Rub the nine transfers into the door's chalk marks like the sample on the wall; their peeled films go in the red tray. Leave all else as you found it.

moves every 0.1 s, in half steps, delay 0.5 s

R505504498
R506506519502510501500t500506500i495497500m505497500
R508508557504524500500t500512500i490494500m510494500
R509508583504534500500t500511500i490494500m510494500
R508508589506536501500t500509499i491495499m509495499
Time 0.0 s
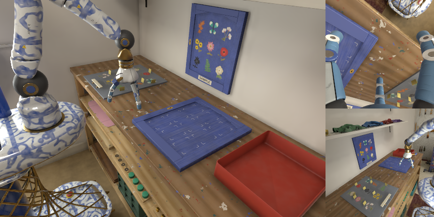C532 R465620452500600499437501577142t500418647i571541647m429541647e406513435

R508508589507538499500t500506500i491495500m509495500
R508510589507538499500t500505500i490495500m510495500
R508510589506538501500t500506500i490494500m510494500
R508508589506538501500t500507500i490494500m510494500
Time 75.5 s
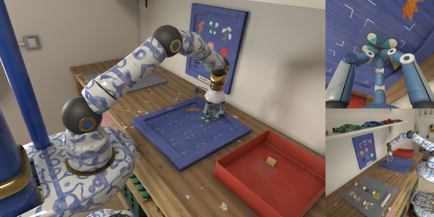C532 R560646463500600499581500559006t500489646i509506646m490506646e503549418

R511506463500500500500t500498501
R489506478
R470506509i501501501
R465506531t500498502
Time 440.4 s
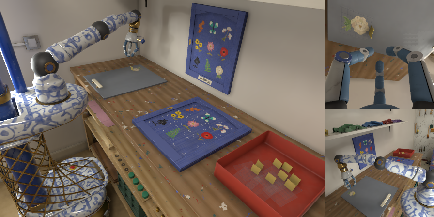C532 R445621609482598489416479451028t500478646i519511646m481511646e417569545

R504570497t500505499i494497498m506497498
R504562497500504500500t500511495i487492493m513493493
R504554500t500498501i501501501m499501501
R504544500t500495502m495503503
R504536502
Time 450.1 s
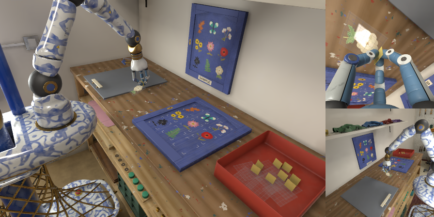C532 R479629508516598512579479557000t500490647i507504647m495503647e428520451

B492437503
B492439501
B493444498
B493448498
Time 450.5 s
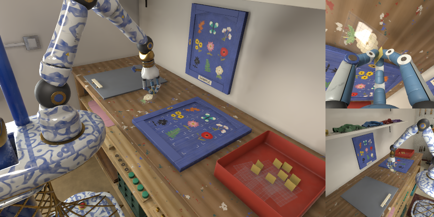C532 R495632489515598511580481558000t500490647i507504647m495503647e438519427

B493451499
B493450496
B494452497
B496459500
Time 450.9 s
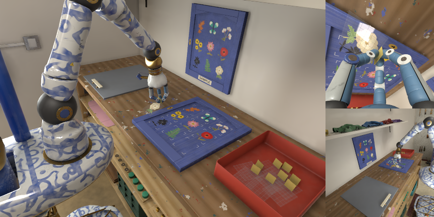C532 R503629464517598512579479558000t500490647i507504647m495503647e448517403

B496464501
B495468500
B496473500
B497478500
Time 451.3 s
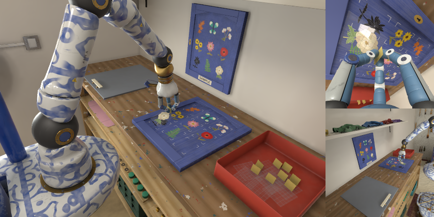C532 R514629445516598512579480558000t500490647i507504647m495503647e460519389

B497482500
B498486500
B499491500
hold
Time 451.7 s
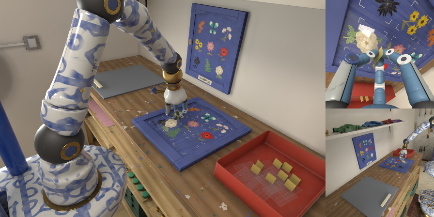C532 R520629432516598512579479558000t500490647i507504647m495503647e466519377

hold
hold
hold
hold
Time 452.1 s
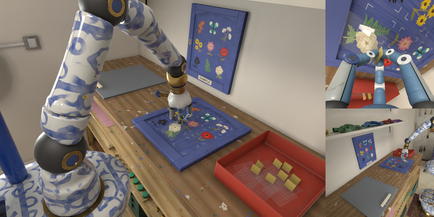C532 R523629427516598513579479558000t500490647i507504647m495503647e469519371

R521518486
R544534474
R556542469
R553540470
R543540476
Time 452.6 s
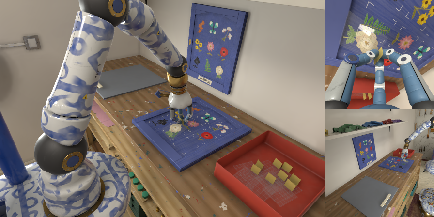C532 R523629427516598512579479558000t500490647i507504647m495503647e469519371

R533540482
R518536492
R508530498
R502518501
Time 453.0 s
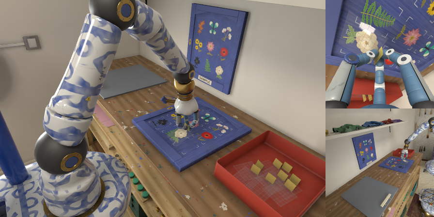C532 R532635422516598512579480558000t500490647i507504647m495503647e477523372

hold
Ri493495495
hold
R500504500
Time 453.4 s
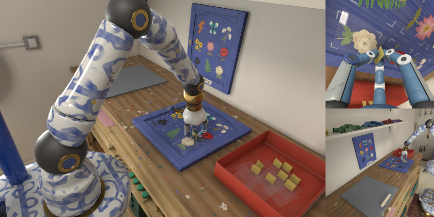C532 R537643419516598512579480558000t500490647i507504647m495503647e483527374

hold
Rt500503499i496498498m505497498
Rt500499500i499500500m500499500
Ri501500500m499500500
Rt500498500i501500500m499501500
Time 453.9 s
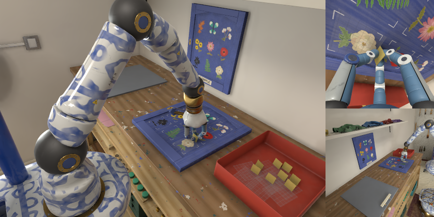C532 R537644419516598512579480558000t500490647i507504647m495503647e483527374

Rt500498499i502501499m498501499
Rt500497499i502501499m498501499
Rt500495500i504502500m493503499
Rt500497500i504502500m494503499
Rt500500501i503501500m496502500
